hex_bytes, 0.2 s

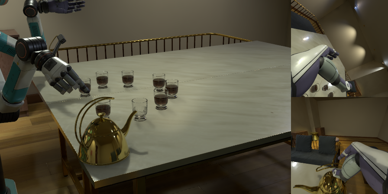R -185 309 997, 68 73 1, 27 -24 -93, 18, tips 15 22 122, 15 73 123, 6 36 87, -8 31 78, -18 33 70. L -348 101 1799, 85 -17 -49, -52 -12 -85, 93, tips 15 10 122, 21 -103 119, 4 -105 123, -13 -106 119, -28 -101 98. Camera 521, -1 32 95, 100 3 0

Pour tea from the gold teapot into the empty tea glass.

7D489880591A7ED68ACF28008008008008008008008008008008008008008008008088077E4801800800000800800800800800800800800800800800800800800800
